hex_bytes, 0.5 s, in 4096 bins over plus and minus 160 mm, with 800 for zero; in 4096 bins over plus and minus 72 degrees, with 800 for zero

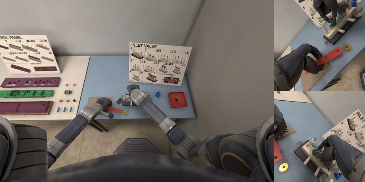R -38 731 353, -1 100 4, -30 -4 95, 0, tips 15 37 124, 16 59 125, 7 45 65, -10 42 57, -22 41 52. L -196 768 276, 0 100 0, -25 0 -97, 22, tips 14 -26 124, 24 -63 125, 5 -63 125, -10 -43 56, -22 -42 51. Base. Head 0 62. Camera 818, 0 88 47, 100 0 0

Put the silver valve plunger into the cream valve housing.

80A802808800800800EBE7FD7B88027F282A8028017F382C8037EF8358067EB838800800800800800800EBA800800800800800800800800800800800800800800800800800800800800
